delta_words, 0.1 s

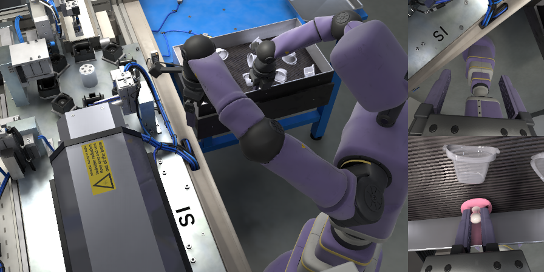R 178 1147 1043, -4 99 10, 94 0 33, 12. L -6 857 719, 0 100 0, 44 0 90, 68. Camera 1181, 0 80 60, 100 -1 0

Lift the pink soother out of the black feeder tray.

R left 1 up 10 away 2 tipaway 0 close 3 L right 0 tipaway 0
